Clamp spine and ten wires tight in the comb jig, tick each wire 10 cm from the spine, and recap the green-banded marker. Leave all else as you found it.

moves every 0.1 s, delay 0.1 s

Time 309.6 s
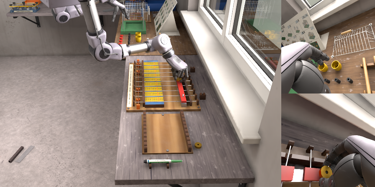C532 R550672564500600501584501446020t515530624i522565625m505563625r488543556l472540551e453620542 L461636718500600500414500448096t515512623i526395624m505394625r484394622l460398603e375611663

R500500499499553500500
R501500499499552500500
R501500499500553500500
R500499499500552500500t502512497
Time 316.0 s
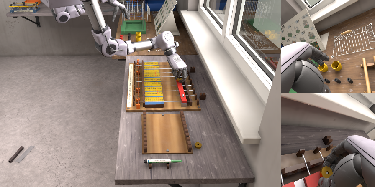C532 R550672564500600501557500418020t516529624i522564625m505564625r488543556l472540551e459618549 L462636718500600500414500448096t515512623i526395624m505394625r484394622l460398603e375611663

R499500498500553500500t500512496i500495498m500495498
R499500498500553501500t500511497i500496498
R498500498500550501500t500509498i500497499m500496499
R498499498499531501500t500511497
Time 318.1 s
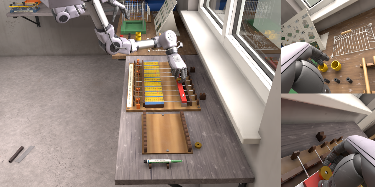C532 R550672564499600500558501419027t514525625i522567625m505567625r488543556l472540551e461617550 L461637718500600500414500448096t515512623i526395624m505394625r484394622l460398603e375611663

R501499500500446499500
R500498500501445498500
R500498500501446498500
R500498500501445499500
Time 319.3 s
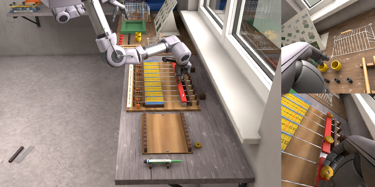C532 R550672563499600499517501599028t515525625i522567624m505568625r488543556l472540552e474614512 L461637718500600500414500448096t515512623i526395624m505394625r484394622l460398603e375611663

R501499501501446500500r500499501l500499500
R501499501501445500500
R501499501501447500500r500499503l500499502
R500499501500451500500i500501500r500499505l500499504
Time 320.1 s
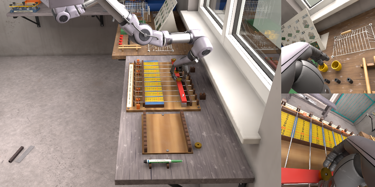C532 R550671564499600500411499545028t515525625i522568625m505568625r489541563l473538557e500600540 L461636718500600500414500448096t515512623i526395624m505394625r484394622l460398603e375611663

R501500501500499499500t500501500l500500501
hold
R500501500500501500500t500505500i500499501m500497501
R500501500500505500500i500497501m500496501
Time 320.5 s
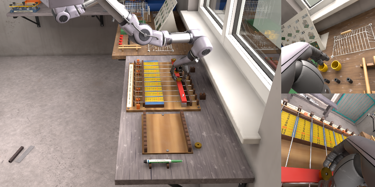C532 R550671564500600500410500545027t515525625i522568625m505568625r489540566l473538559e500600540 L461636718500600500414500448096t515512623i526395624m505394625r484394622l460398603e375611663

R500500499500512500500t500501500i500496500m500496500
R499500499500521500500t501504499i500499500m500499499
R499501499500533500500t501508498i500498499m500498498r500501498l500500498
R500501499500544499500t501510497r500500497
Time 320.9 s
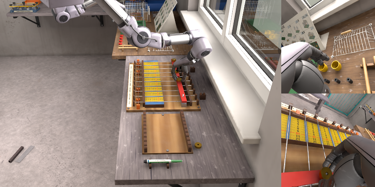C532 R550672564500600500420500560023t514527625i522566626m505565626r489540566l473538559e497603535 L461636718500600500414500448096t515512623i526395624m505394625r484394622l460398603e375611663

R499500500500550500500t502511497i500497498m500497498l500500497
R498500500501553500500t502511497i500495498m500495498r500500497
R499500501501554500500t503514496i499493498m500493497r500500497l500500498
R499500501501553499500t503517495i499491498m500492497l500500498
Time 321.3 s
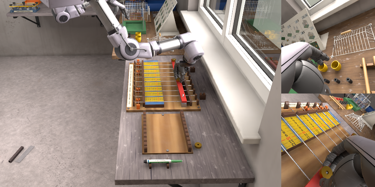C532 R550672563500600499478501598020t514530624i522566625m505565624r489540562l473538556e483611517 L461637718500600500414500448096t515512623i526395624m505394625r484394622l460398603e375611663

R499500501501553499500t504519494m500491497r500500497l500500498
R499500501501554499500i499490497l500501498
R499500501500553499500t504518494r500501497l500501498
R499500501500553499500t503517495i499491498l500501498
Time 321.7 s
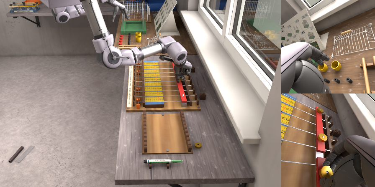C532 R550672563499600500554501584019t514531624i522566625m505564624r489540559l473538554e465617512 L461637718500600500414500448096t515512623i526395624m505394625r484394622l460398603e375611663

R500500500500553499500t503516496m500493498l500501498
R500499500499554499500t503515496i499492498r500501499
R500500501499553499500t502514496m500494498l500501499
R500500500499553499500t501511496i500494498m500495498r500501499
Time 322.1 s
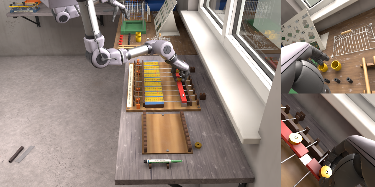C532 R550672564499600501598501521019t515531624i522566625m505564625r488541557l472539551e451621527 L461636718500600500414500448096t515512623i526395624m505394625r484394622l460398603e375611663

R500500500498553500500t501509498i500495499m500497499r500501499
R501500500498552500500t501508498i500496499
R501500499499552500500t501509498i500494499
R500500499499554500500
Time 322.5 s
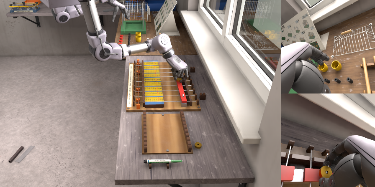C532 R550672564499600501584501446020t515530624i522566625m505564625r488543556l472540551e454619544 L461636718500600500414500448096t515512623i526395624m505394625r484394622l460398603e375611663

R500500499499553500500i500496499
R500500499499553500500
R500500499500552500500t501509498m500498499
R501499498500553500500t501508498
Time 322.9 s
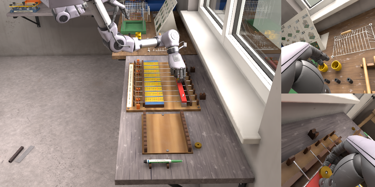C532 R550672564500600500521500402020t515529624i522565625m505563625r488543556l472540551e470613555 L461636718500600500414500448096t515512623i526395624m505394625r484394622l460398603e375611663

R500499498500541501500i500497499
R500499498500519501500
R500500498500505501500
Rt502511497
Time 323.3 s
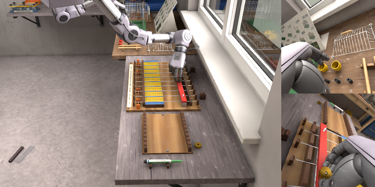C532 R550672564501600500465500406021t514528625i522565625m505563625r488543556l472540551e485605560 L462636718500600500414500448096t515512623i526395624m505394625r484394622l460398603e375611663

hold
R500500499500500500500t502512497i500497499
hold
hold
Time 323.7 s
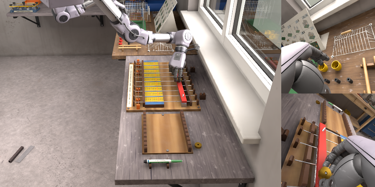C532 R550672564500600499464499407020t514529624i522565625m505563624r488543556l472540551e486604560 L461636718500600500414500448096t515512623i526395624m505394625r484394622l460398603e375611663

hold
R500500498501496500500t502507499i500498500m500499500
R500500498501492500500t500501500i500499500m500499500
R500501498501483500500t500499500i500501500m500501500
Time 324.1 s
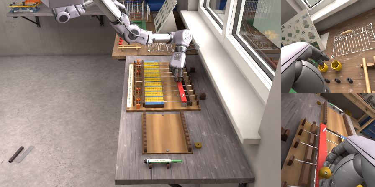C532 R550672564500600499467499406021t514528625i522565625m505563625r488543556l472540551e485605560 L461636718500600500414500448096t515512623i526395624m505394625r484394622l460398603e375611663

R500501499501472500500
R499501500501460500500t500500499i500502500m500502500
R499501500500452500500i500502500m500502500
R500501500500448499500t500499500i500502500m500502500
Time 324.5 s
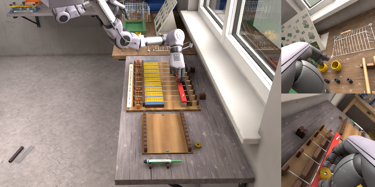C532 R550672564499600500513500401025t514526625i522566625m505564625r488543556l472540551e475611557 L461636718500600500414500448096t515512623i526395624m505394625r484394622l460398603e375611663

R500501500501447499500i500501500
R500500499500445500500t500499500i500499500m500501500r500500501l500500501
R500500499500445499500i500499500m500502500r500499505l500499504
R500499500501445499500i500500501l501498505
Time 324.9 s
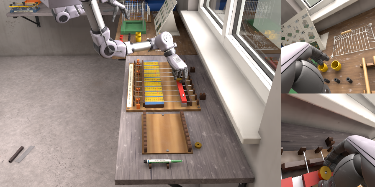C532 R550672563499600499579501438027t514525625i522567625m505566625r488543556l472540552e458618547 L461637718500600500414500448096t515512623i526395624m505394625r484394622l460398603e375611663

R500499500501446499500i500501500r500499505l500499504
R500499500501446499500r500499503l500499502
R500499501501447499500
R500498501501446499500i500499500
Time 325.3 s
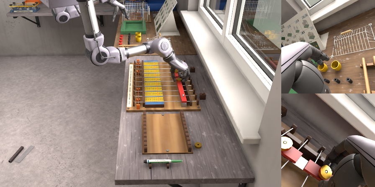C532 R550672563499600499599501512028t514525624i522569625m505568625r489541562l473538556e451621532 L461637718500600500414500448096t515512623i526395624m505394625r484394622l460398603e375611663

R500498501501446500500
R501498500502446500500
R501498501502446500500
R498499502502446500500i500495499
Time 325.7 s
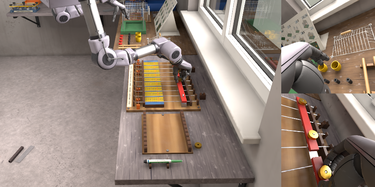C532 R550672563499600498561502579029t514525624i522569626m505568625r489541562l473538556e460618515 L462637718500600500414500448096t515512623i526395624m505394625r484394622l460398603e375611663

R499499501502446500500r500500501l500500501
R501498500501446500500
R501498501501446500500
R500499501501447501500m500500501
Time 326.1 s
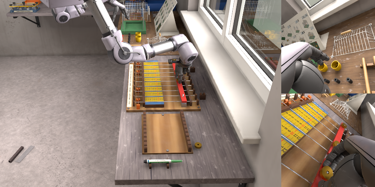C532 R550672563500600499486501599028t514525624i522567625m505568625r489541563l473538557e478613514 L461637718500600500414500448096t515512623i526395624m505394625r484394622l460398603e375611663

R500499501501447501500i500501500
R501498502501447500500r500499501l500500501
R501499501501450500500
R500499502500468500500
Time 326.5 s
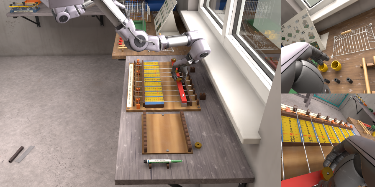C532 R550672563500600500421500561028t514525624i522568625m505568626r489540564l473538558e495605532 L461637718500600500414500448096t515512623i526395624m505394625r484394622l460398603e375611663

R500499501500487500500t501501500r500500501l500500501
R499500500r500500502
hold
Rt500502500i500499500m500498500
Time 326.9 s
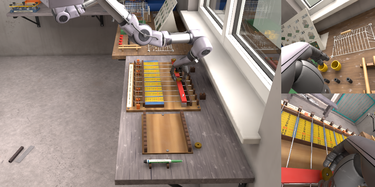C532 R550672563500600500411500545028t515525624i522568625m505568626r489540565l473538559e499601540 L461637718500600500414500448096t515512623i526395624m505394625r484394622l460398603e375611663

R500500501500503500500t500505500i500496500m500495500
R500500500500507500500t499500500
R500501499500517500500t500501499i500501500m500499499
R500501500500527500500t500507498i500500499m500498498r500500499
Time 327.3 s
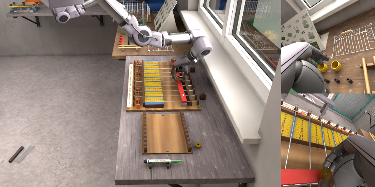C532 R550672564500600500414500552024t515526625i522565625m505564626r489540566l473538559e499601538 L461636718500600500414500448096t515512623i526395624m505394625r484394622l460398603e375611663

R500501499500539500500t501513497i500497499m500495498r500500497l500500497
R500500499500548500500t502520494i499492498m500491496
R499500500501553499500t504528490i499487496m500486494r500500497
R499500500501552499500t504525491r500500497l500500498
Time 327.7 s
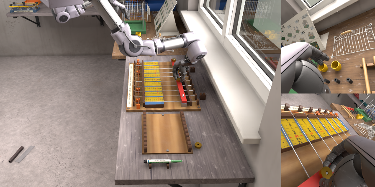C532 R550672563500600499460501592020t514530623i522566625m505565625r489540563l473538556e489608524 L461636718500600500414500448096t515512623i526395624m505394625r484394622l460398603e375611663

R499500500501552500500i499487496l500500498
R499500500501553500500t504522492i499488497m500487495r500500497l500500498
R499500500500553499500t504520493i499489497m500488496r500501497l500501498
R500500500500554499500t503518494i499490497m500489496l500501498
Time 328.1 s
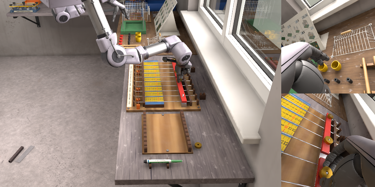C532 R550672563499600500536501593019t514531624i522566625m505564625r489540560l473538554e472615511 L461636718500600500414500448096t515512623i526395624m505394625r484394622l460398603e375611663

R500500500500553499500t503516495i499491497m500490496r500501498l500501498
R500500500500552499500t502514496i499492498m500492497r500501498l500501498
R500500500499554499500t502513496
R500500500498554499500t501513496i499493498r500501499l500501499
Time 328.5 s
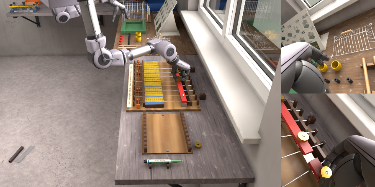C532 R550672564499600501591501540020t515530624i522566625m505564625r488541557l472539552e455620520 L461636718500600500414500448096t515512623i526395624m505394625r484394622l460398603e375611663

R500500500498553499500t501512496m500493497r500501499
R500500499499553499500t501512497r500501499
R500500499499553499500
R500500499499552500500t501514496i499492498
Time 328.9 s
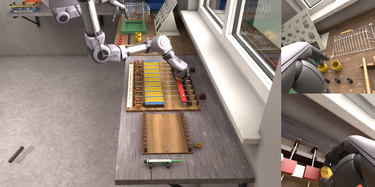C532 R550672564500600501593501464020t515530624i522566625m505564625r488543556l472540551e451620538 L461636718500600500414500448096t515512623i526395624m505394625r484394622l460398603e375611663

R500500499499553500500
R500500499499553500500
R500500499499553500500
R500500499500553501500
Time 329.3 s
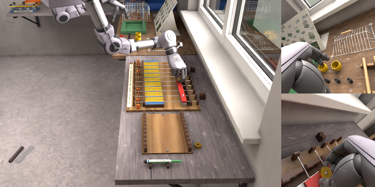C532 R550672564501600501539500408020t515530624i522565625m505563624r488543556l472540551e463616552 L461636718500600500414500448096t515512623i526395624m505394625r484394622l460398603e375611663

R500500499500552501500
R499499498500549501500
R499499498499532501500
hold
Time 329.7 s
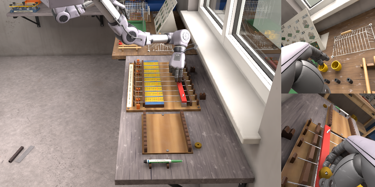C532 R550672564500600500469500405020t514529624i522565625m505563624r488543556l472540551e482606559 L462636718500600500414500448096t515512623i526395624m505394625r484394622l460398603e375611663

Rt503515496i500494499m500495499
hold
R500500499500500500500
hold
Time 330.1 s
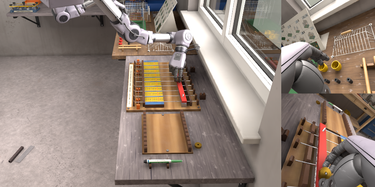C532 R550672564500600499464499407020t515529624i522565625m505562625r488543556l472540551e486604560 L461636718500600500414500448096t515512623i526395624m505394625r484394622l460398603e375611663

hold
hold
R500500499500500500500
hold
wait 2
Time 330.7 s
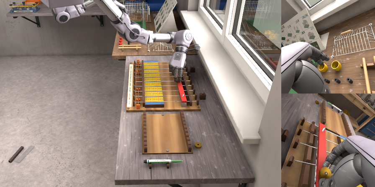C532 R550672564499600499463499407020t515529624i522565625m505562625r488543556l472540551e486604560 L461636718500600500414500448096t515512623i526395624m505394625r484394622l460398603e375611663

Rt502513496m500497498
R499500499501496500500t501506498i500497499m500499499
R499500499501491499500t500499500i500501500m500500501
R499500499501482499500m500501500
R500500500501472500500i500501500
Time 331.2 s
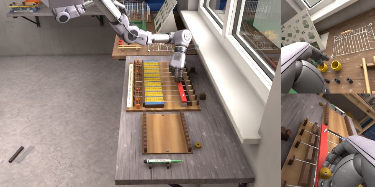C532 R550672564500600499472499404022t515526624i522565625m505563625r488543556l472540551e484605560 L461636718500600500414500448096t515512623i526395624m505394625r484394622l460398603e375611663

R500501500501461500500t499500500i500501500m500502500
R500501500500451500500i500502500m500502500
R499501500500448499500t499499500m500502500
R499501500500445499500
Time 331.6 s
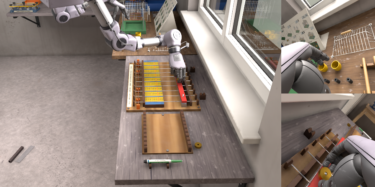C532 R550672564499600500532500405025t515526624i522567625m505565625r488543556l472540551e471613555 L461636718500600500414500448096t515512623i526395624m505394625r484394622l460398603e375611663

R500500499500446499500t500499500i500501500m500503500r500499504l500499503
R500499499500446499500r500498505l500499504
R500499500501447499500r500499505l500499504
R500499500501447499500t501500500r500499505l500499504
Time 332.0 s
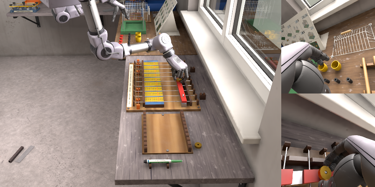C532 R550672563499600499589501455028t514525624i522568625m505568625r488541560l473539554e454619544 L461637718500600500414500448096t515512623i526395624m505394625r484394622l460398603e375611663

R501499500501446499500r500499505l500499504
R501498501501446499500l500499503
R500498501501447499500
R500498500501447500500
